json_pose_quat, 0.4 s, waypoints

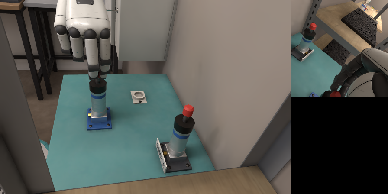R 580 -125 178, 0 1 -100, 26 -97 -1, 15, tips 21 45 177, 34 81 179, 8 80 177, -14 61 79, -31 59 72. Camera 663 -579 450, 8 79 -61, 99 -2 11
{"arm": {"position": [0.580, -0.125, 0.178], "rotation": [0.003, -0.992, -0.130, -0.002], "gripper": 0.015, "thumb": [0.021, 0.045, 0.177], "index": [0.034, 0.081, 0.179], "middle": [0.008, 0.080, 0.177], "ring": [-0.014, 0.061, 0.079], "little": [-0.031, 0.059, 0.072]}}

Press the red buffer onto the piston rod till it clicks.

{"arm": {"position": [0.580, -0.125, 0.182], "rotation": [0.001, -0.992, -0.127, -0.001], "gripper": 0.047, "thumb": [0.021, 0.029, 0.177], "index": [0.033, 0.100, 0.178], "middle": [0.009, 0.101, 0.178], "ring": [-0.014, 0.058, 0.088], "little": [-0.030, 0.056, 0.079]}}
